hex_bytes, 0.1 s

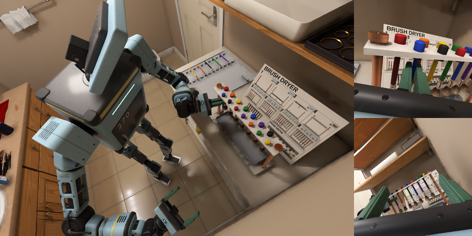R -103 684 74, 77 -45 45, 61 31 -73, 99. L 99 692 526, 99 0 11, 11 0 -99, 7. Base. Camera 906, -17 82 54, 98 20 0

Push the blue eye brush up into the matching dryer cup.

800800800800800800187800800800800800800CD4800800800
